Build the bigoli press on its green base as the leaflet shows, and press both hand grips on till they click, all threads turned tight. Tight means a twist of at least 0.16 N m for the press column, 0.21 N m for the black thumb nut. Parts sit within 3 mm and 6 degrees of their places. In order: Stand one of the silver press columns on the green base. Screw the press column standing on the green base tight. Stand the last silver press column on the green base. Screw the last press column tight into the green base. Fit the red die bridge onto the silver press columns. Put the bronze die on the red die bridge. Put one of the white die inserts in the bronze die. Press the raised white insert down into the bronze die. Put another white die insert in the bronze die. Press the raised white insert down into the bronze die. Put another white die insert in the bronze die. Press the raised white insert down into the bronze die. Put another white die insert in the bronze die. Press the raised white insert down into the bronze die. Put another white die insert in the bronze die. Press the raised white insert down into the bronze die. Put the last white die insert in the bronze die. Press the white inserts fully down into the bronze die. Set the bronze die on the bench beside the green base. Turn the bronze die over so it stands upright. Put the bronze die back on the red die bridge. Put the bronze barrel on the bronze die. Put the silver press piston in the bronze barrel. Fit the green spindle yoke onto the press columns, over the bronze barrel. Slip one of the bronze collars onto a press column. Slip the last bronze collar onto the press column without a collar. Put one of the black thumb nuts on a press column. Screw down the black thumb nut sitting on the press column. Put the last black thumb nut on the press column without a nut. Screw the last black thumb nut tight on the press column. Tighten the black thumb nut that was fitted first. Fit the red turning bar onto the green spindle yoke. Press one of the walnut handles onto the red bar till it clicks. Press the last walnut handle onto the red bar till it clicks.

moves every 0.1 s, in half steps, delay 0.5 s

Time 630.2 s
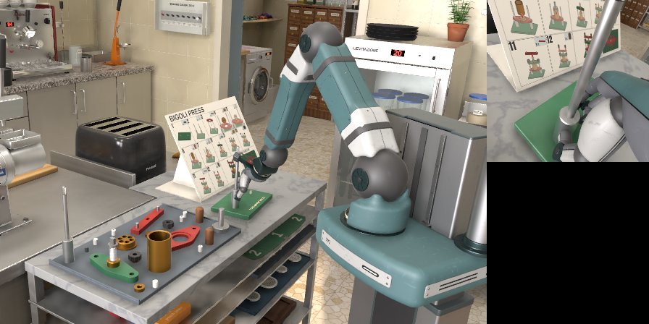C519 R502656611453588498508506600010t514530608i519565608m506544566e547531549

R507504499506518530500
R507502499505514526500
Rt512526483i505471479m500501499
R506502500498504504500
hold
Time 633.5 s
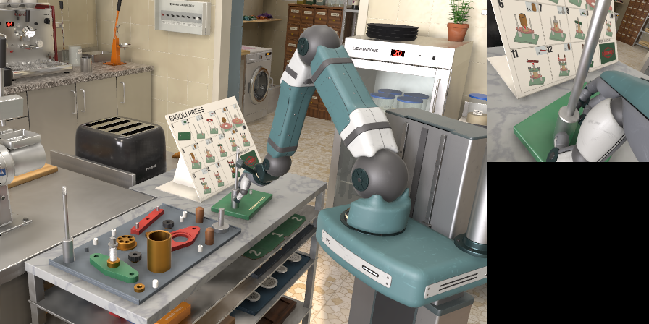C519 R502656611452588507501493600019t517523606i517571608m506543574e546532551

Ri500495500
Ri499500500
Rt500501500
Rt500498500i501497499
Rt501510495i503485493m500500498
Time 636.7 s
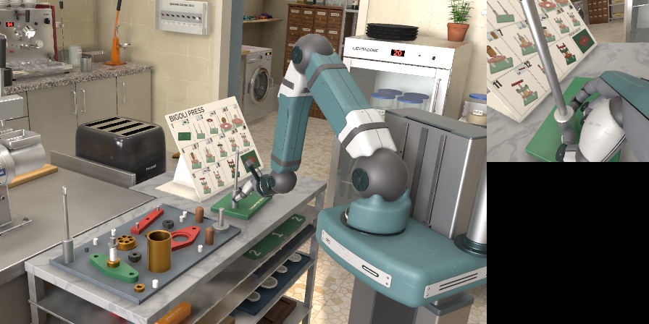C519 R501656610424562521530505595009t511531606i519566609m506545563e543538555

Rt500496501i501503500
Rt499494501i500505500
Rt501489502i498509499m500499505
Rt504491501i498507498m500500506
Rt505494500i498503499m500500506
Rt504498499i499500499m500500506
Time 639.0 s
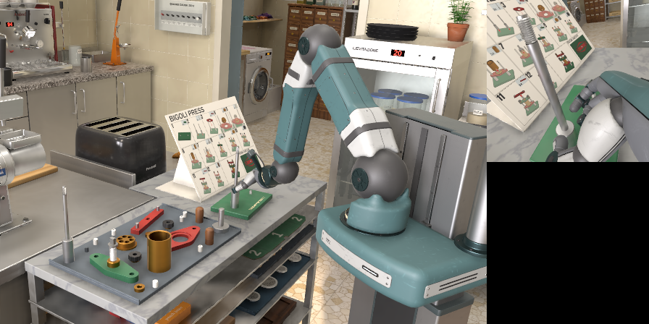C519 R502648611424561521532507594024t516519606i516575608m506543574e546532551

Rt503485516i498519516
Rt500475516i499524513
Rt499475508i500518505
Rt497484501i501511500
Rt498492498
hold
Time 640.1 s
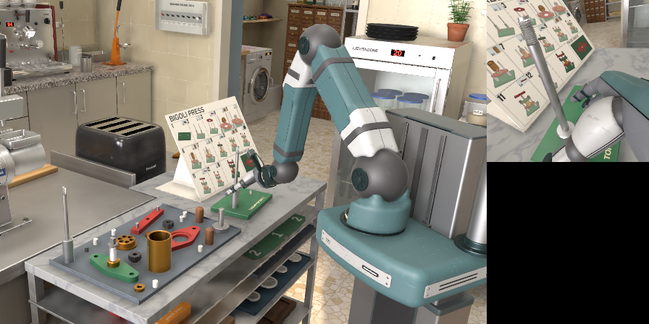C519 R502648611424561521532507594071t516488623i515605624m506543574e546532551

R499408499
R499400499
R493398496499498499500
R485400487500494497500
R470414474500488494500t500517501i500487501
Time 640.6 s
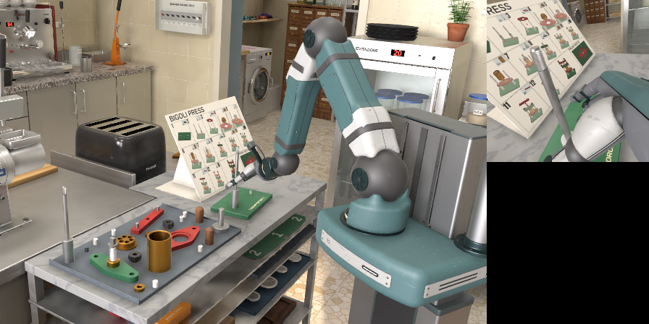C519 R502640611424561522532507594071t515487623i515605624m506543574e548528547

R449434457499482493500
R431458444499476493500t500515501i500487501
R421480437499474490500t500513500i500489500
R419494434500472489500t500514500i500488500
R417500432500470489500t500512500i500490500
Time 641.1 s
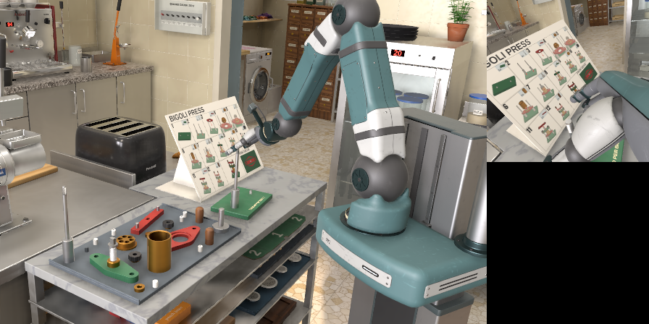C519 R500613609424562519529507595071t515488623i515604624m506543574e560513526

R416500431502470490500t500504500i500496500
R416500431502472490500t500502500i500495500
R416500431502472490500t500497500i500499500
R416500428502470490500t501510498i501488498m500500499
R416500428503470492500t500502500i500498500m500500501
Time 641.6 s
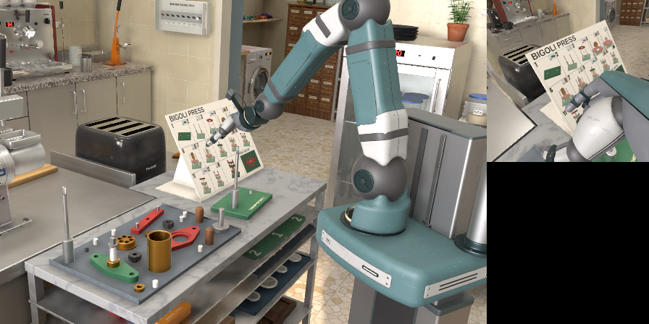C519 R481606593428569502507505600034t515514624i515582626m506543574e561509515

R417500430503472492500t500512498i501488498m500500499
R417500430503472492500t499497501i499504501m500500501
R416500428505472490500
R416500428506472492500
R416500428506472492500i500502500
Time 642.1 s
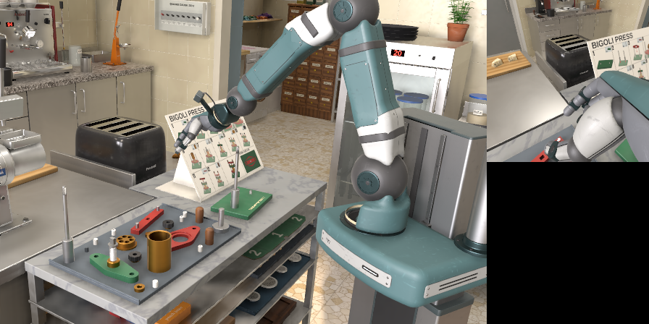C519 R460606574437576485481504598023t516520624i516572625m506543573e556510513

R419500428506472492500
R419500428506474492500
R419500428507474493500
R419500428507474493500
R419500428507474493500
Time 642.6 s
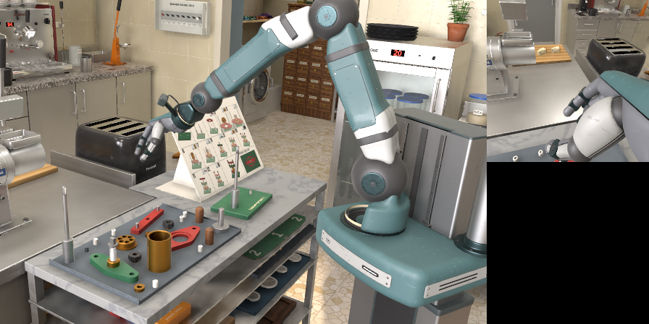C519 R438606555450582473456502590025t515519625i515575626m506543574e546513513

R421500431507476496500
R431500438507480496500
R446500452506484497500
R467504468504490499500
R484512483
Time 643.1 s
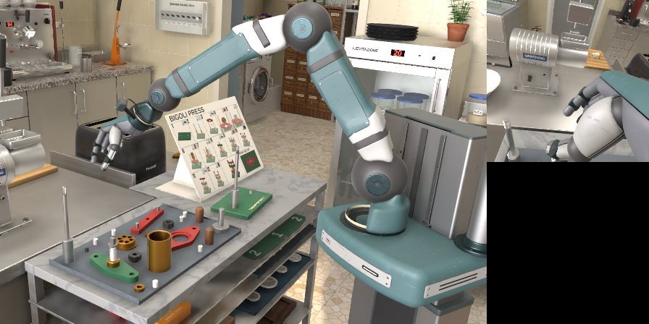C519 R417606536465588468435501576026t515518625i515575626m506543574e533519511

R495514494
hold
R500502500500500500500
hold
hold
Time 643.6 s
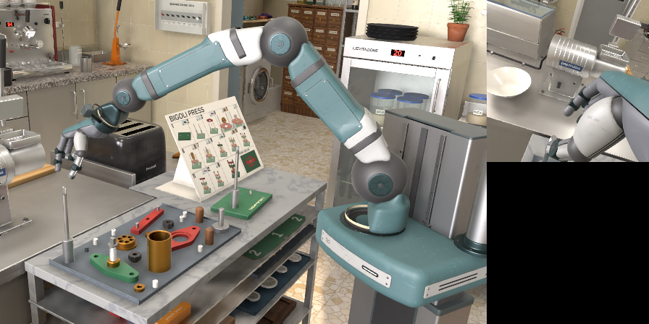C519 R403607524473591468424500565026t515518625i515575626m506543574e521527508

R500516500
R501534501
R500558500
R500578500
R500590500
R501594501
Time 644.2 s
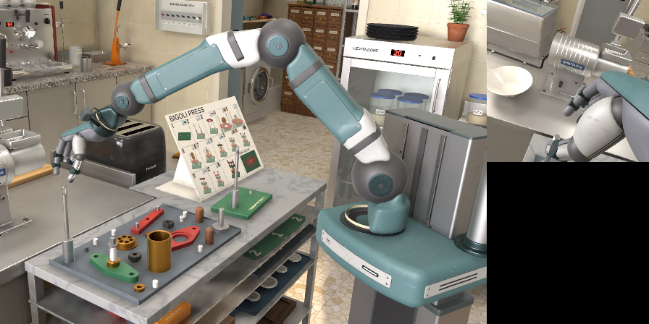C519 R402609523473591468424500565026t515518625i515575626m506543574e520528508

R503594500
R503592500
R500576500
R499558501
R501542501
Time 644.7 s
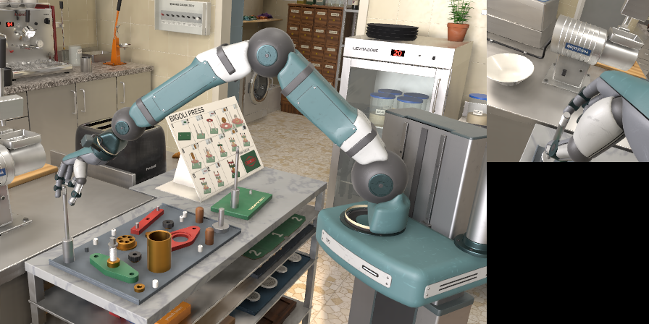C519 R402626523473591468424500565026t515518625i515575626m506543574e515534509

R503532500
R500516500
hold
hold
Rt501506500i500495500
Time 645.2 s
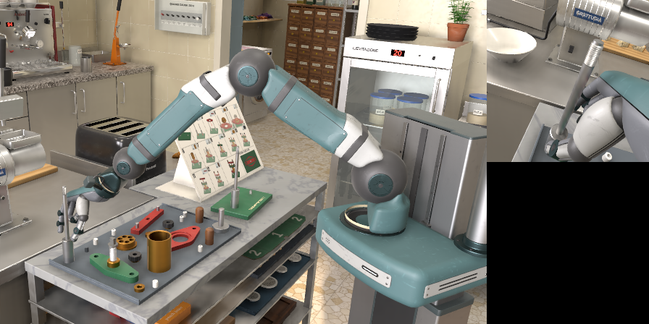C519 R402648523473591468424500565026t515518625i515575626m506543574e506544511

hold
Rt500506500i500494500
Rt500505500i500494500
Rt500505500i500494500
Rt500505500i500494500
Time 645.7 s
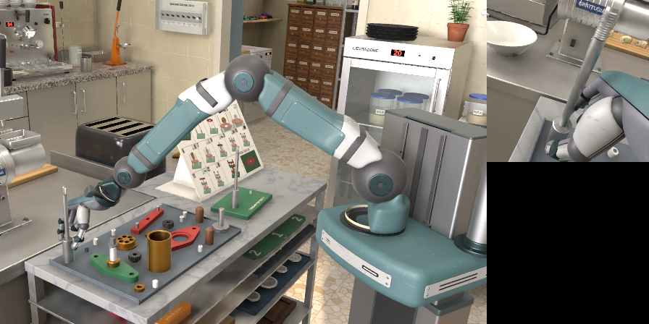C519 R403652523473591468424500565025t515518625i515575626m506543574e505547511

Rt500505500i500494500
Rt500503499i500496499
Rt500511497i501489497m500500498
Rt501518494i502482493m500500497
Rt502520494i503481493m500500497
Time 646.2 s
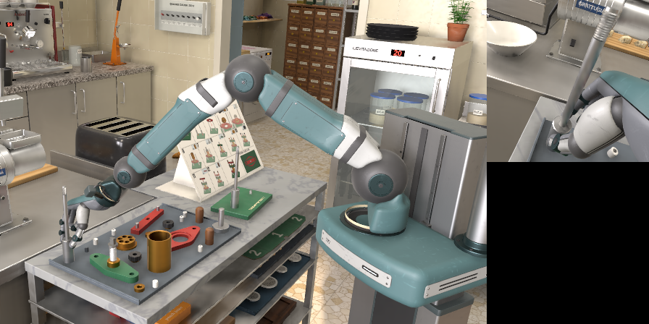C519 R403652523473591468424500565012t515527625i516566626m506543574e505547511

Rt502521493i504480493m500500497
Rm500500497
Ri503480493m500500497
Rt502520494m500500497
R500496500
R501484501m500500497
R503470503
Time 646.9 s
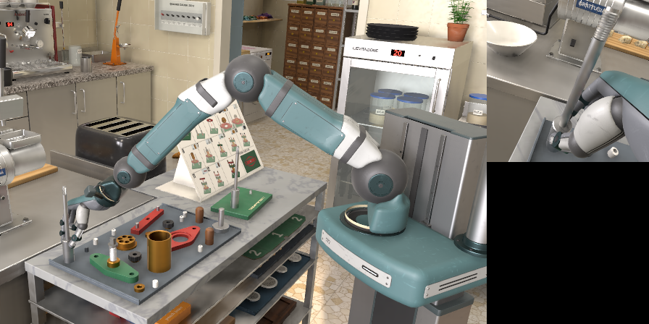C519 R402652523473591468424500565009t515529624i516564625m506543571e505547511

R517466515500502500500m500500497
R530470529500506500500
R547472550500510500500
R560472561500512500500m500501499
R570472569500514500500
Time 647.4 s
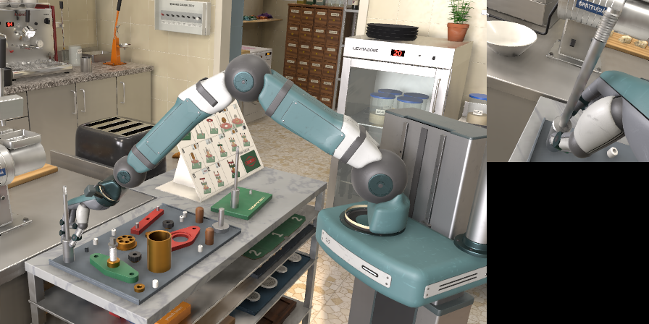C519 R403651523473591468424500565009t515529624i516564625m506543567e505546511

R573472572500516500500
R571472573500516500500
R571472573500516500500
R571472573500518500500
R573472574500518500500
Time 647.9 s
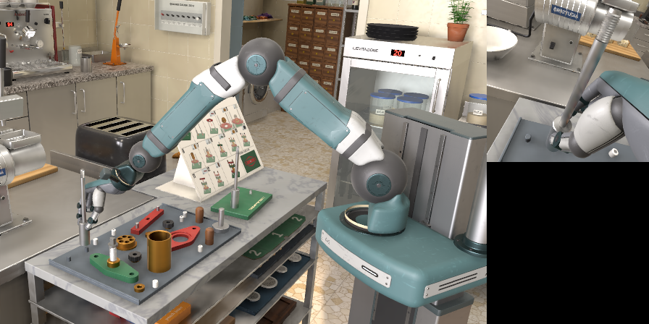C519 R412644533471591470429500570009t515529624i516564625m506544564e513537514

R573472574501518499500
R573472574500518497500
R573472572499518499500
R574472573500520500500
R573472574500520500500
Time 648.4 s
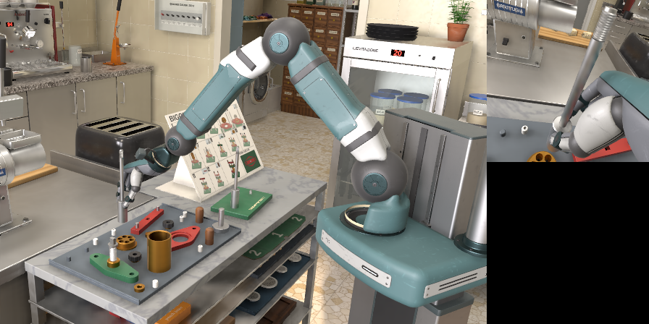C519 R431636553465590475441500580010t515529624i516564625m506544563e525527520

R573472574501520499500
R573474574501520499500
R573472574501520499500
R576472574500520500500
R574472573500520500500
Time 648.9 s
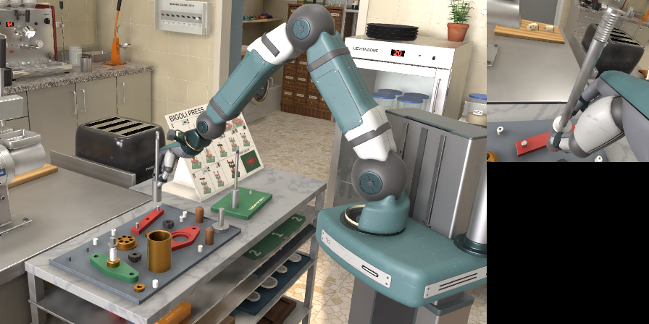C519 R451629572462590481456500590010t515529624i516564625m506544563e538520523

R574472573500520500500t504520493m500501499
R574472573501520499500
R574472573501520499500
R574472573500520500500
R573472574500520500500
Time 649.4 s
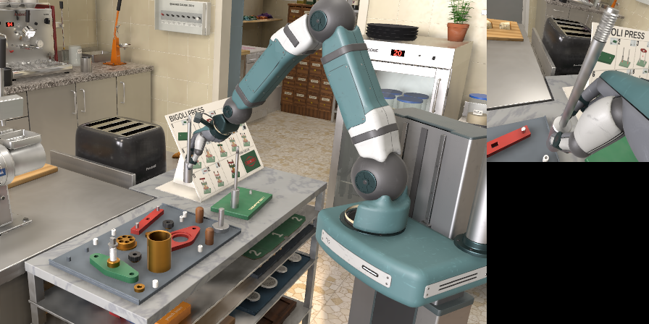C519 R470622592459590489473500596010t515529624i516564625m506544563e548516525

R574472573500520500500
R574472573501518499500
R574478573501518499500
R571496570500518500500
R565518563500516500500
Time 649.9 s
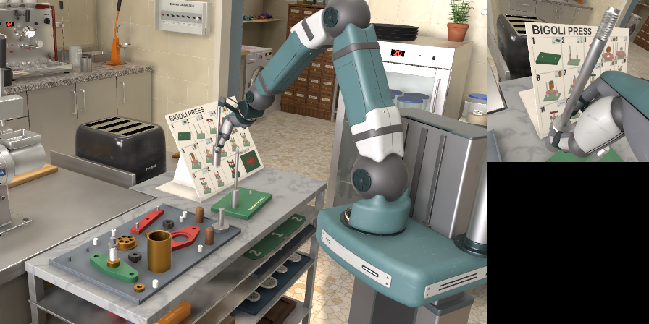C519 R489615612458590497492500600010t516529624i516564625m506545562e556514527

R548550545500512500500
R532578528
R517592515501502499500
R507594504
R503590500
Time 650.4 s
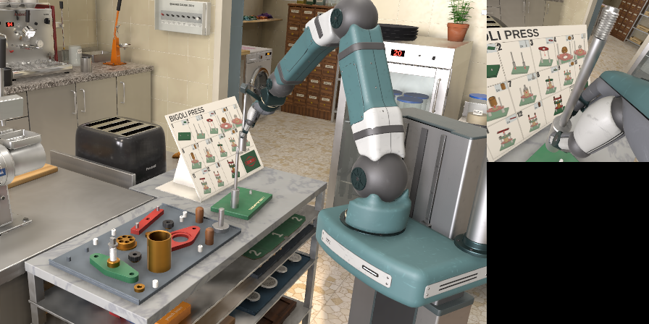C519 R508610631458591504510500599010t516529624i516564625m506545562e561515533

R503582497
R501560499
R501538499
R501516499
R501504499t501520494
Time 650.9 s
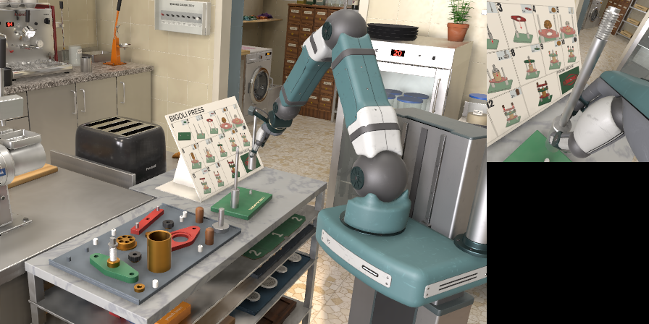C519 R515630639459591506516500599010t516530624i516564625m506545562e558524546

hold
hold
R503504500
R503512500500502500500
R503514500
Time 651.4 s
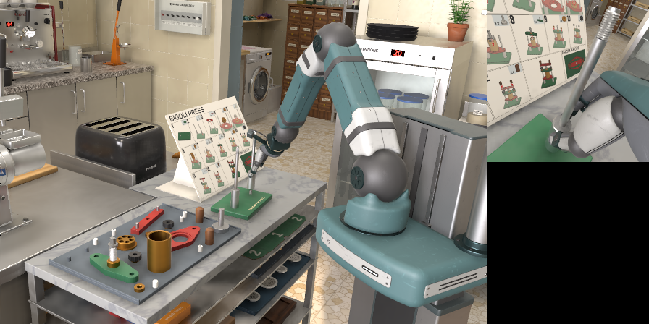C519 R516645639459591506516500599010t516529624i516564625m506545562e555531554

R500512500
hold
hold
R503498500
hold
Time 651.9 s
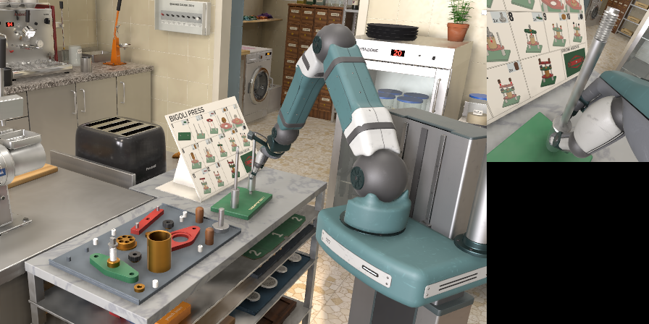C519 R516647639458591507516500599010t515529624i516564625m506545562e555532555

R503500500t502516495i502485495
Rt500505499i500495499
R501500501500500500500t500499500i500501500
Rt499497500i500503500
R501500499t500496500i500505500
Rt500490500i500511500m500499505
Ri500509500m500498507
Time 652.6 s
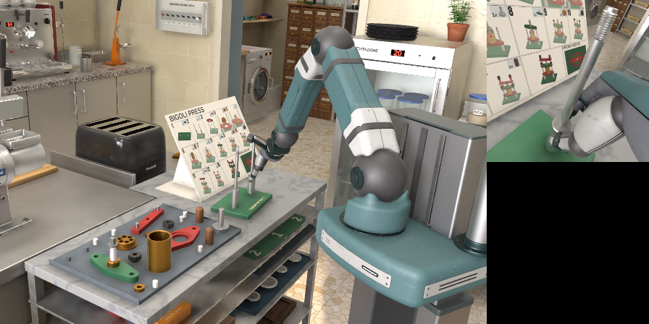C519 R516649639458591507516500599010t516529625i516564625m506545562e555533555

Rt500495500m500499508
Rm500500506
Rm500500505
hold
hold
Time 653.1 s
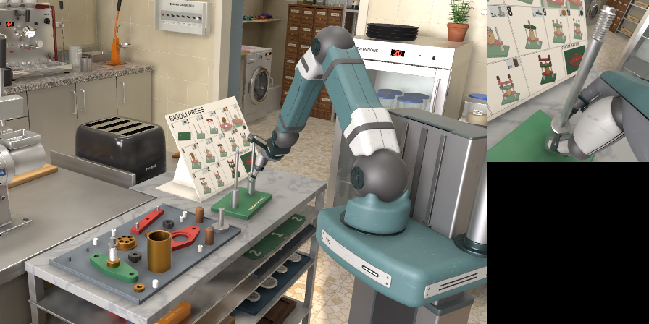C519 R516649639458591507516500599019t516523625i515570626m506545563e555533555

hold
R500480500
R499458499t500506500i500494500
R499436499i500490500
R499418499t500506500i500495500
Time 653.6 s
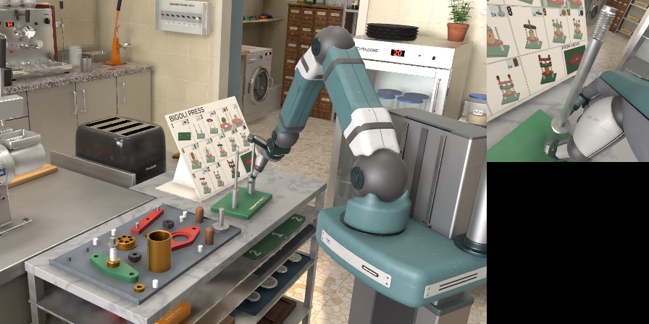C519 R516649639458591507516500599027t516518625i515576626m506543574e555533556

R499412499t500505500i500495500
R499410499t500502500i500499500
R499416501t500504499i500494499
R499428501496500498500t499501500i499499500
R497458506475496488500t500506499i500494499m500500499
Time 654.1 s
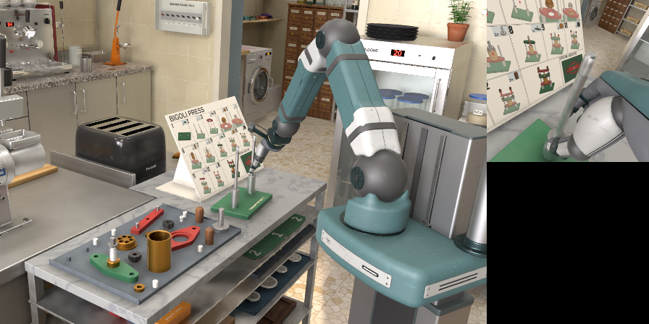C519 R516638639458591507516500599018t516523625i516569626m506543574e556528551

R494484511451492477500t499500500i500501500m500500501
R492500515440490471500t500501500m500500501
R493504513437486471500
R494504508440488474500
R496502507444488478500
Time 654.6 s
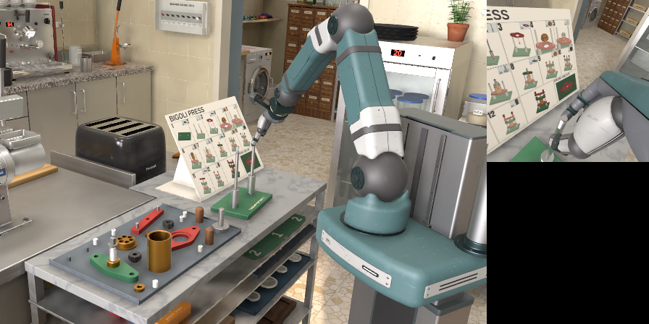C519 R516617639460591503516503599012t515527625i515565625m506543574e561519540

R496500504465468483500
R493500501485438492500
R490498495496414498500
R489498494500398500500
R489500494500390500500
